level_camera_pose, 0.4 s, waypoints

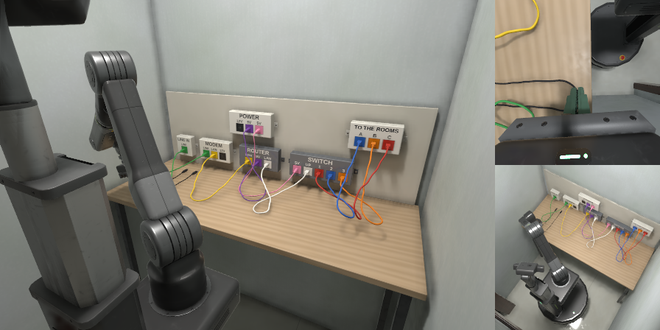R -417 501 954, 26 96 -11, -41 0 -91, 2. Base. Camera 555, -1 39 92, 100 2 0
R396625488526596489459500409002 B500500500

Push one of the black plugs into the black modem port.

R394590475527596491469500405000
